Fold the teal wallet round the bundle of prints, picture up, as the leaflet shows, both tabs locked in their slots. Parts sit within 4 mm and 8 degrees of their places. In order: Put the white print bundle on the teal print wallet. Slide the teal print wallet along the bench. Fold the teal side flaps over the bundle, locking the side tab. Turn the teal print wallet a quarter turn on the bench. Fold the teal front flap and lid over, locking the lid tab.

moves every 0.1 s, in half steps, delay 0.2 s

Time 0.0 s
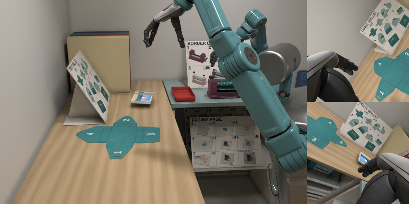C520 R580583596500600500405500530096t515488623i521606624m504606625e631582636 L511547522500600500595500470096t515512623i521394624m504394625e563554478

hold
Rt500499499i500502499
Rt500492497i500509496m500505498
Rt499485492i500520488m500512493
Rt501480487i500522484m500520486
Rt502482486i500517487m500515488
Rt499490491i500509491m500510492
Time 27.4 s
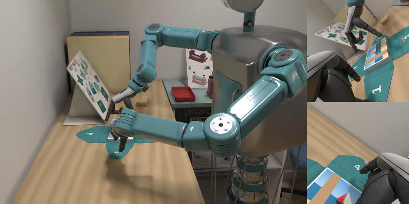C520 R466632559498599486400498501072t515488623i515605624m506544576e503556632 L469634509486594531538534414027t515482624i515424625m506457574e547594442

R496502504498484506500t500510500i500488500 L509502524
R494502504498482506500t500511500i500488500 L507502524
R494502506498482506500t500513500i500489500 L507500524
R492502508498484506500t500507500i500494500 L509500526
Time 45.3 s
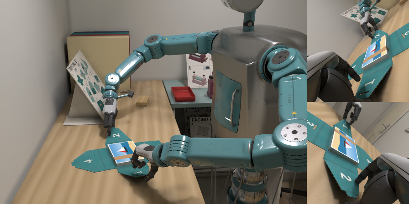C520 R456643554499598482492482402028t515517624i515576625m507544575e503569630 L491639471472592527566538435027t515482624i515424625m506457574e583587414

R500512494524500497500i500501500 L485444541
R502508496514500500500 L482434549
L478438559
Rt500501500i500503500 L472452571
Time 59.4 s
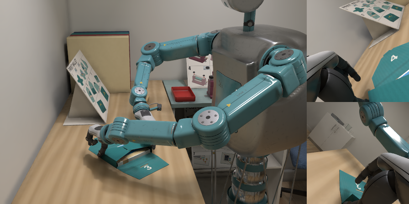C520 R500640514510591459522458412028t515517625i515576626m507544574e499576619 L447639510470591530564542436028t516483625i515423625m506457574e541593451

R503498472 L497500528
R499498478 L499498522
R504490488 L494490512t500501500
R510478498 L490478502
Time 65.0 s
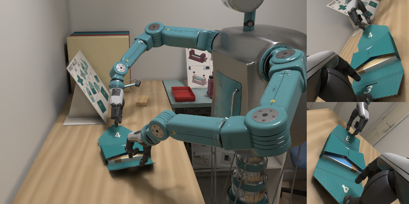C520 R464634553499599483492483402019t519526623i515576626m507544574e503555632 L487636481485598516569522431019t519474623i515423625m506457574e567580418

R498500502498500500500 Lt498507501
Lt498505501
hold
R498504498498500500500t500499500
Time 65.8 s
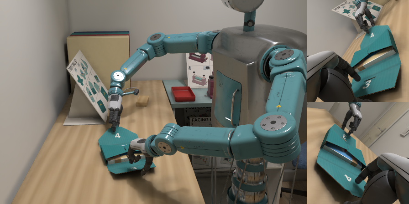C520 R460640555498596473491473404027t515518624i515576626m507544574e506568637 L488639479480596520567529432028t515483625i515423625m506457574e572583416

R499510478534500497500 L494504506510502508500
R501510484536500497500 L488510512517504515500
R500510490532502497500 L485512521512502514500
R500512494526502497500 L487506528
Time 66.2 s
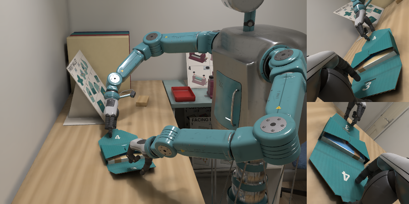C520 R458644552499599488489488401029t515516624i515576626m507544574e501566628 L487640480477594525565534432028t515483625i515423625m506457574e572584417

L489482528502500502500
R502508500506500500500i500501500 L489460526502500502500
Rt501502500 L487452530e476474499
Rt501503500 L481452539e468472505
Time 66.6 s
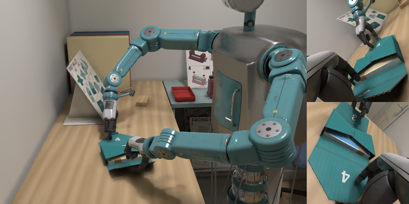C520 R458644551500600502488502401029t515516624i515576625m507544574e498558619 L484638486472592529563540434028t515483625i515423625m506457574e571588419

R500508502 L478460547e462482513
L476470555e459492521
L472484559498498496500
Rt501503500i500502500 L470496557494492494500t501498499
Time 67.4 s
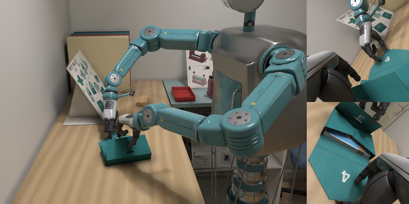C520 R458644551500600502488502401028t515517624i515576625m507544574e498558619 L475629506475594523570534438028t515483624i515423625m506457574e555585428

L481518515494466490500
Ri499501501 L482514509492466488500
Rt500502500 L486512502492474486500
L490510498494482486500
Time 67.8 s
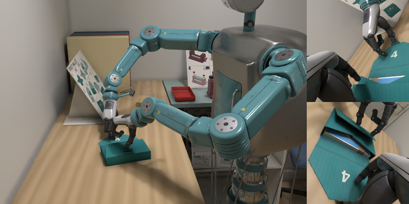C520 R458644551500600502488502401028t515517624i515576625m507544574e498558619 L470633510478597512585525455028t515483624i515423625m506457574e550592437

L492508496496486486500t500498501
L492508496496484486500
Ri500502500 L490512496493482482500
L490516492491482478500t500499500
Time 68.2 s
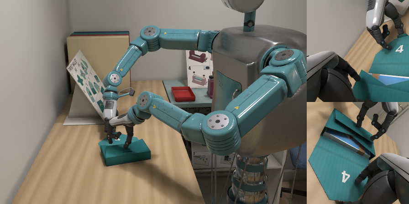C520 R458644551500600502488502401028t515517625i515576626m507544574e498558619 L469635510487599505593514466027t516482624i515423625m506457574e546593443

L491510484493500478500
L491504474495522484500t499500500
L491500468498534492500t499501500
L493502468498536498500
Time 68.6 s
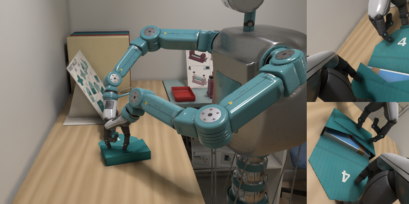C520 R458644551500600502488502401028t515517625i515576625m507544574e498558619 L468637508501600500595499470026t516481625i515423625m506457574e541590448

L495502470502538504500t500501500
Ri499502500 L495504472504538508500
L497506480508534512500
L498510486513528516500
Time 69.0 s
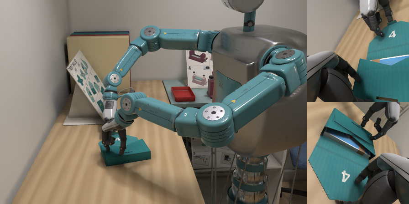C520 R458644551500600502488502401028t515517625i515576625m507544574e498558619 L466637501501600499584499446027t515482625i515423625m506457574e542588444

L500512492519518519500i500501501e529520475
L502514494521508521500
Ri500502501 L504512496517498519500
L502512500513490516500i499501500
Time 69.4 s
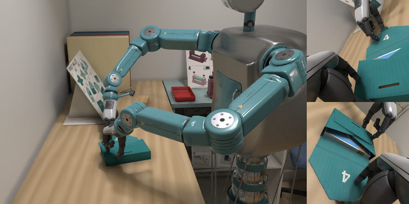C520 R458644551500600502488502401028t515517625i515576625m507544574e498558619 L466638499489599511572515433027t515482625i515423626m506457574e547590439

hold
Rt501501499 L500506500502496502500
hold
L500504500500500500500
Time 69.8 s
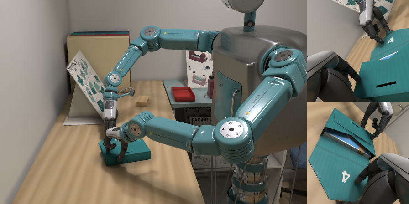C520 R458644551500600502488502401028t515518625i515576626m507544574e498558619 L466639499479596518573528437027t515483625i515424626m506457574e553595436

Ri500503500 Li500501499
hold
hold
R502506496504500500500t501501500
R502504492508500500500
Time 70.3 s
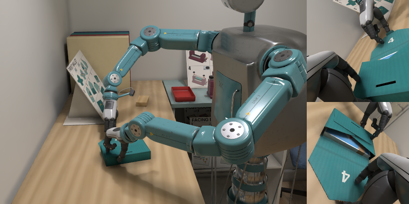C520 R458644551500600502488502401028t515517624i515576625m507544574e498558619 L466639499478596518573528437028t515483625i515423625m506457574e553595436

R504504488t500501501e498496486
R506504486502500498500e500504494 Li501501500
R508506488496500498500e500512502
R506506490494500500500i499504500e502514508 Li501502500
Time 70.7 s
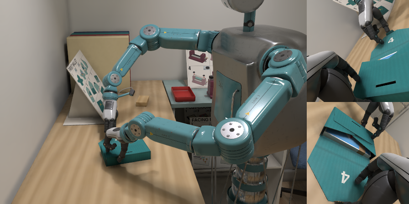C520 R458644550500600505488505401028t515516624i515575625m507544574e497556617 L466639499479596518573528438028t515483625i515423625m506457574e553595436

R504506494492500500500e502518512
R504508498490500500500
Rt501503500i500503500
R502506500i501500500
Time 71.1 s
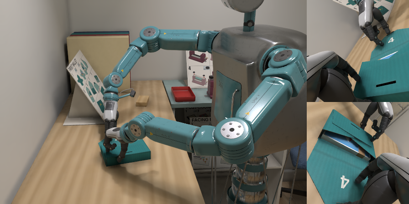C520 R459644548500600501488501401029t515516625i515577625m507544574e498559618 L466639499479596518573528438028t515483625i515423625m506457574e553595436

Ri500498500
Ri500497500 Li500502501
R502496500494500500500t501504499
R502484502490500500500
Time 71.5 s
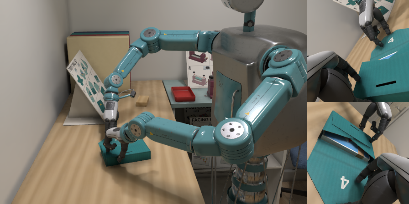C520 R459644548499600499488499401030t515516625i515578625m507544574e498560620 L466639499479596518573528438028t515483625i515423625m506457574e553595436

R504470504482500501500t501504499
R506462510474500503500t501500500
R507468520468500503500t500499500
R503478528468500503500t500495500i501502500 Li500502499
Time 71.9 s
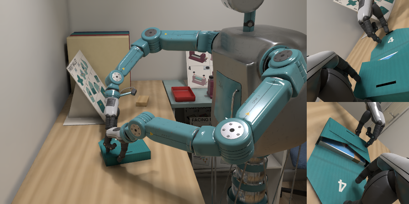C520 R459640548499599490488490401026t515520624i515577625m507544574e499560624 L466639499478596518573528438028t515483625i515424626m506457574e553595436

R503496530468500503500t499494500i500504500
R503512526470500503500i500503500
R503526518474500503500i500502500
R504530508480500503500
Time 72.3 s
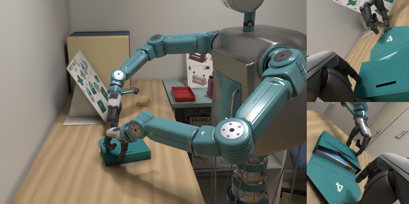C520 R460636553496595468489467406031t515515624i515579625m507544574e506569637 L466639499478596518573528438028t515483625i515424625m506457574e553595436

R504520502
R502508500496500500500
hold
hold
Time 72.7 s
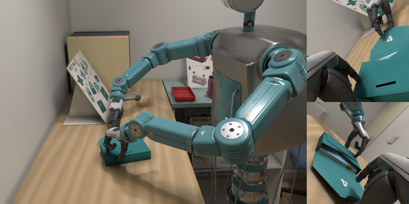C520 R461641554495590457489457411033t515514624i515580625m507544574e511579641 L466639499479596518573528438028t515483625i515424625m506457574e553595436

R502502490 Li501501500
R505502480
R509502476
R509500478 Lt500500499
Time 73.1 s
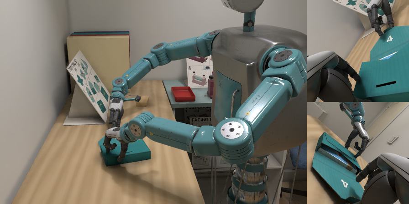C520 R461641553495590456489456411034t515514624i515580625m507544574e511579640 L466639499479596518573528438028t515483625i515424625m506457574e553595436

R507500480 Li500502500
R505498480 Lt501500500
R507490476504500500500 Lt500500501
R509478472508498500500
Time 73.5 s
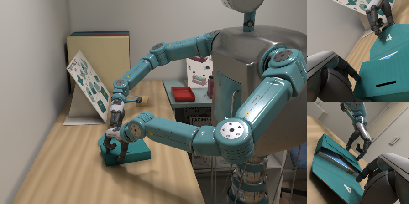C520 R463641548495590456489456411034t515513624i515580625m507544574e509579638 L466639499479596518573528438028t515483624i515423625m506457574e553595436

R509462472 L500504500
R509452474
R513444464t501500501
R516442447500498500500 Lt500499499
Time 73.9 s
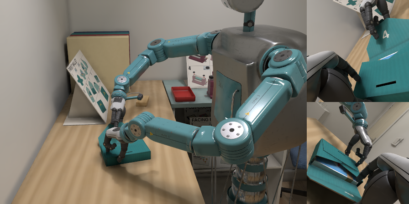C520 R465635542495591460490459409034t515513624i515580625m507544574e507574636 L466639499478596518573528438028t515483625i515424625m506457574e553595436

R522452433500494500500
R525466425500490500500
R529484423498490500500t500502500
R529498423498490500500
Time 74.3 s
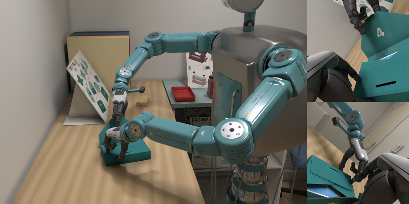C520 R469624531496591460492459409035t515512625i515580625m507544574e503566632 L466639499478596518573528438028t515483624i515424625m506457574e553595436

R526514431496494500500
R520524441t501502500
R515530457496500500500t501502499
R511528470
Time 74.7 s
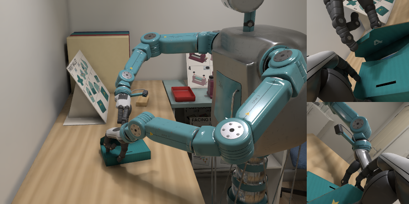C520 R475625515499591458498458409034t515513625i515580625m507544574e498565620 L466639499478596518573528438028t515483624i515424625m506457574e553595436

R505520484
hold
hold
hold
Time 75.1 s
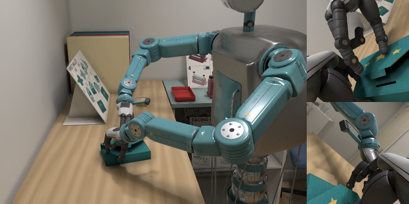C520 R477630510499590457498457410032t516515624i515580625m507544574e497570615 L466639499478596518573528438028t515483624i515424625m506457574e553595436

hold
R500504498t499499501 Lt501500501
R500506498
R500508498t499498501
R500508498 Lt500499500
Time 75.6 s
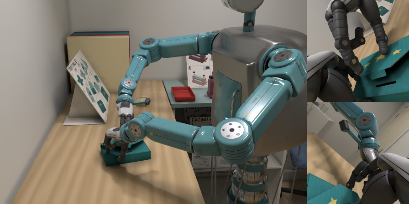C520 R477630510498590457498457410032t516515624i515580625m507544574e497570615 L466639499478596518573528438028t515483624i515424625m506457574e553595436

hold
R498504500
hold
Rt499499499
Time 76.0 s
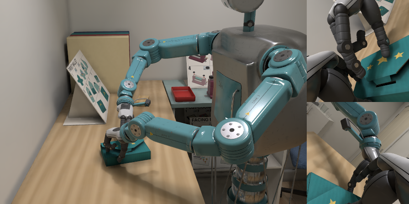C520 R477631509499590457498457410034t515514625i515580625m507544574e497571614 L466639499478596518573528438028t515483625i515424625m506457574e553595436

hold
Li499502500
hold
R498500500
Rt500499500 Lt500499499
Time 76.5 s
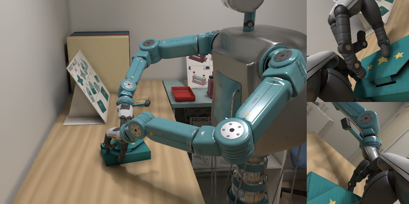C520 R477631509499590457498457410034t515513624i515580625m507544574e497571614 L466639499478596518573528438028t515483625i515424625m506457574e553595436

Li500501500
hold
Lt501499500
R498498502 Li501501500
R498494504t500500501
R500494502
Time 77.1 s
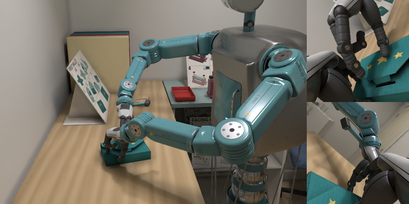C520 R476631509498590457498457410034t515513624i515580625m507544574e497571614 L466639499478596518573528437028t515483624i515424625m506457574e553595436

R500500498
R502504496
R502506496 Li500502500
R502506496
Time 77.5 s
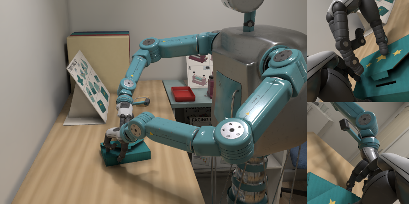C520 R476630510498590457498457410034t515513625i515580625m507544574e497570614 L466639499478596518573528438028t515483624i515423625m506457574e553595436

R500504498
hold
Rt501500499
hold
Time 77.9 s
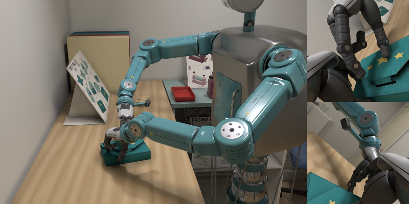C520 R477631509498590457498457410034t515513625i515580625m507544574e497571614 L466639499478596518573528438028t515483624i515424625m506457574e553595436

hold
R500502498
hold
R500504498
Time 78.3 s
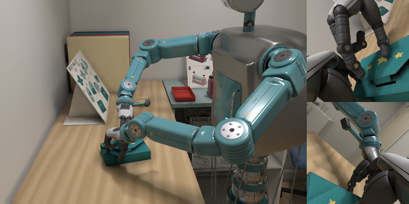C520 R477631509498590457498457410034t515513624i515580625m507544574e497571614 L466639499478596518573528438028t515483624i515424625m506457574e553595436

R500504498
R500504498 Lt500500501
R502504496
R502506496t500500501
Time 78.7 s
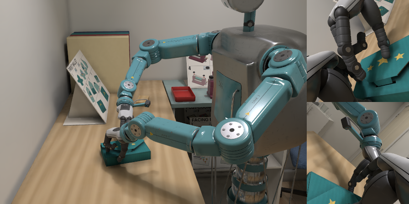C520 R477632509498590457498457410034t515513624i515580625m507544574e497571613 L466639499478596518573528438028t515483624i515424625m506457574e553595436

hold
R500502498
hold
Lt500499499
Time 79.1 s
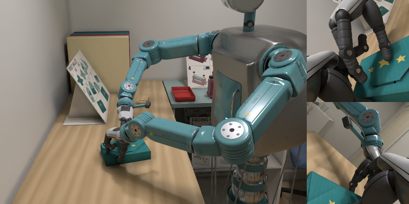C520 R477632508498590457498457410034t515513625i515580625m507544574e497572613 L466639499478596518573528438028t515483625i515424625m506457574e553595436

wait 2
R500504500
R500500500 L500500498
R498490502 L500492496
R496474508t500500499 L502478490
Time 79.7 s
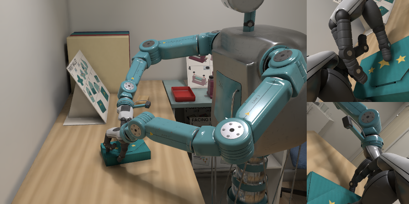C520 R477632508498590457498457410034t515514625i515580625m507544574e497572613 L466639499478596518573528438028t515483624i515424625m506457574e553595436

R493462518 L505462482i501500500
R489452532t500494500i500506500 L511450468t500505500i500494500
R484442549t500489500i500510500 L516442451t500511500i500488500
R478440563 L522440439t500514500i499486500
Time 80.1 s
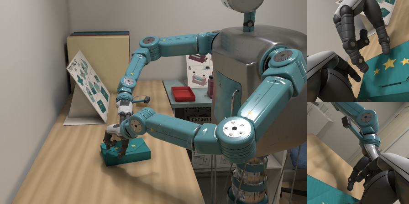C520 R476626511498590457498457410034t515514624i515580625m507544574e497568615 L467634496479596518573528438027t515482624i516425625m506457574e554593434

R476442569 L524442431
R476450567i500502500 L522450431i500495500
R478460563 L520460437
R486474545 L514474455
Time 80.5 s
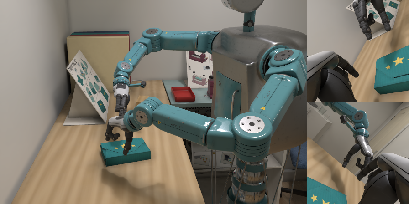C520 R471614524498590456498456410049t515503624i515590625m507544574e500560626 L471621483478596518573528438047t515496624i515411626m506457574e560587425

R493488520 L507488480
hold
hold
hold
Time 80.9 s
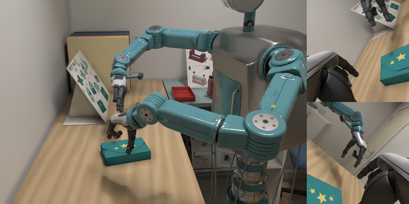C520 R469609532498590456498456410050t515503624i515591625m507544574e503558633 L474616475479596518573528437049t515497624i515410626m506457574e565584420

hold
hold
R500500500 L500500500
hold
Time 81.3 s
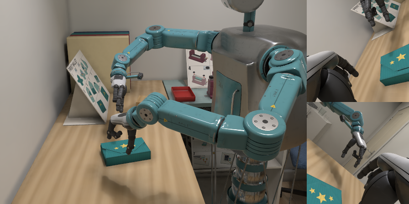C520 R469609532498590457498457410050t515503624i515591625m507544574e503558633 L474616476479596518573528437049t515497624i515410626m506457574e565584420

hold
hold
hold
hold
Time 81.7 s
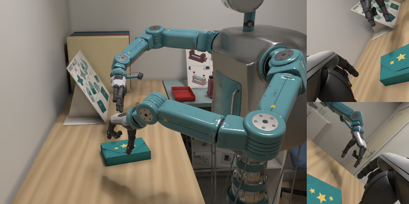C520 R469609532498590457498457410050t515503624i515591625m507544574e503558633 L474616476479596518573528437049t515497624i515410626m506457574e565584420

done
